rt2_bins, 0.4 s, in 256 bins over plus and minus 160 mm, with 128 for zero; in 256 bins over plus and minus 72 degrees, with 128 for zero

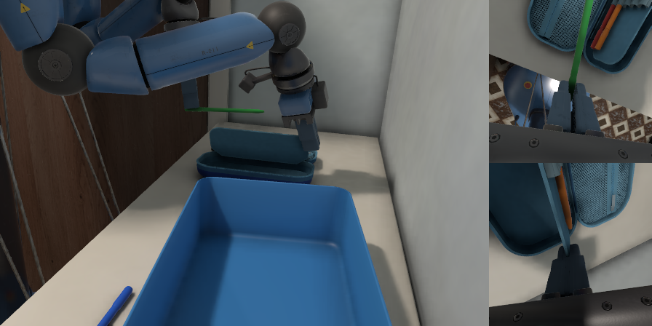R 567 -5 77, 31 32 -90, 12 92 37, 2. L 329 76 118, 15 -15 -98, 14 -97 18, 8. Base. Camera 506 -757 317, -7 93 -36, 99 9 4

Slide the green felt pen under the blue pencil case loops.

0 128 128 128 128 128 128 254 109 108 110 132 127 105 255 128 128 128
